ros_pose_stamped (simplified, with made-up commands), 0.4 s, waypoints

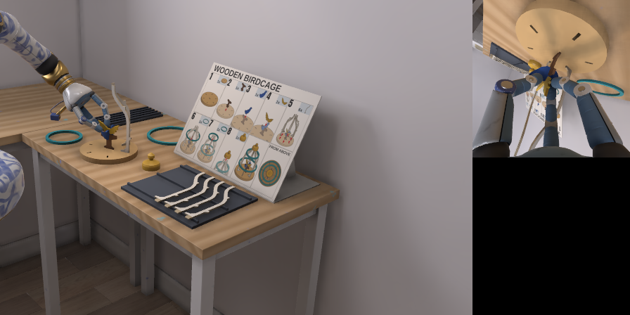R 565 282 885, 39 -66 -64, 87 49 3, 12, tips 0 -25 147, 8 4 147, -7 4 147. Base. Camera -170 -1206 1478, 60 70 -38, 78 -63 6
pose: {position: {x: 0.5649, y: 0.2823, z: 0.8847}, orientation: {x: 0.464, y: 0.779, z: -0.202, w: 0.370}}
gripper: {position: 0.0117}
thumb: {thumb_x: 0.0000, thumb_y: -0.0246, thumb_z: 0.1473}
index: {index_x: 0.0077, index_y: 0.0041, index_z: 0.1467}
middle: {middle_x: -0.0072, middle_y: 0.0039, middle_z: 0.1465}
base: {forward: 0.0000, left: 0.0000, turn_left: 0.000}

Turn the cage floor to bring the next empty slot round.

pose: {position: {x: 0.5644, y: 0.2820, z: 0.8848}, orientation: {x: 0.464, y: 0.779, z: -0.202, w: 0.370}}
gripper: {position: 0.0077}
thumb: {thumb_x: 0.0000, thumb_y: -0.0192, thumb_z: 0.1484}
index: {index_x: 0.0074, index_y: 0.0041, index_z: 0.1465}
middle: {middle_x: -0.0067, middle_y: 0.0037, middle_z: 0.1462}
base: {forward: 0.0005, left: 0.0001, turn_left: 0.000}
